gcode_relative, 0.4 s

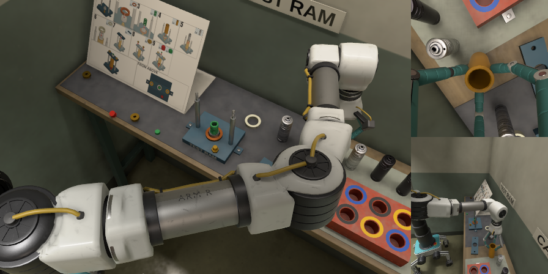R 552 -648 97, -3 -9 -100, -24 97 -8, 40, tips 0 -26 198, 23 12 199, -23 13 199. Base. Camera -74 -487 938, 54 17 -82, 29 -96 0

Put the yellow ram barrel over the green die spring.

G91 G1 X0.2 Y21.6 Z37.2 A0.2 B-0.1 C0.0 S24.9
